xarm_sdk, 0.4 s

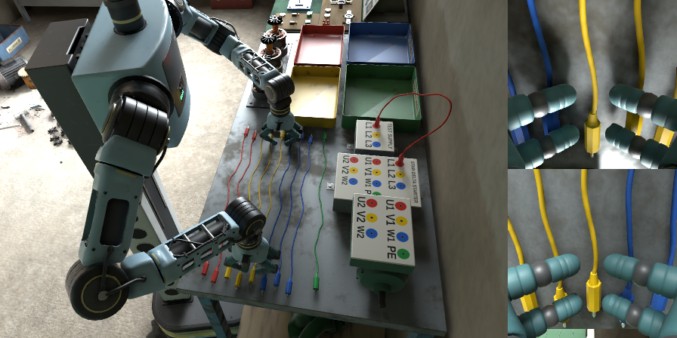R 235 -293 7, -1 0 -100, 96 -27 -1, 15, tips 19 -16 108, 19 16 108, -19 15 108, -19 -16 108. L 358 145 -4, 0 0 -100, -96 26 0, 22, tips 19 19 109, 19 -19 109, -19 -18 109, -19 18 109. Base. Camera 284 -753 894, -2 66 -75, 99 -7 -9
right.set_servo_cartesian([235.1, -293.2, 6.6, -179.6, -0.1, 74.4])
right.set_gripper_position(118)
right.move_thumb(18.6, -16.0, 108.4)
right.move_index(18.6, 15.7, 107.9)
right.move_middle(-18.6, 15.4, 108.1)
right.move_ring(-18.6, -15.8, 108.0)
left.set_servo_cartesian([358.1, 145.1, -3.6, 179.9, 0.2, -105.2])
left.set_gripper_position(170)
left.move_thumb(18.6, 19.4, 109.4)
left.move_index(18.6, -19.1, 109.2)
left.move_middle(-18.6, -18.3, 108.5)
left.move_ring(-18.6, 18.5, 109.0)
base.move(0.0, 0.0, 0.0)

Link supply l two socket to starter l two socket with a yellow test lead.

right.set_servo_cartesian([235.0, -292.8, -8.6, -179.7, -0.2, 74.3])
right.set_gripper_position(129)
right.move_thumb(18.6, -16.9, 109.5)
right.move_index(18.6, 16.7, 109.2)
right.move_middle(-18.6, 16.5, 109.4)
right.move_ring(-18.6, -16.8, 109.3)
left.set_servo_cartesian([358.2, 145.4, -8.2, 179.9, 0.2, -105.2])
left.set_gripper_position(211)
left.move_thumb(18.5, 22.3, 109.1)
left.move_index(18.6, -21.9, 108.8)
left.move_middle(-18.6, -23.9, 109.2)
left.move_ring(-18.6, 23.4, 108.9)
base.move(0.1, 0.0, 0.0)
